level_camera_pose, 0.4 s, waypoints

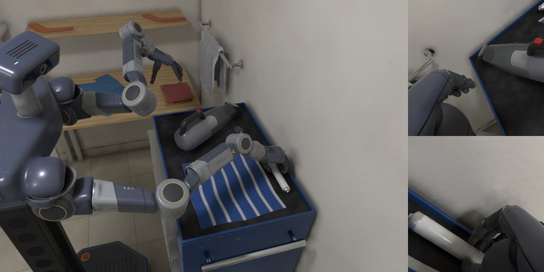R 272 841 820, 26 96 6, 93 -27 24, 22, tips 15 25 125, 21 62 126, 4 62 126, -12 60 122, -28 65 110. L -157 648 1140, 0 100 0, -97 0 -25, 96, tips 15 12 123, 21 -106 124, 4 -106 125, -13 -107 122, -28 -104 102. Base. Camera 1826, 0 64 77, 100 0 0
R568710455526596506593473524022t500500500i500500500m500500500r500500500l500500500 L461662535500600500403500475096t500500500i500500500m500500500r500500500l500500500 B500500500

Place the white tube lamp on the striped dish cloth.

R567709455526596506593473524004t502524493i499488496m500496498r500495498l500494500
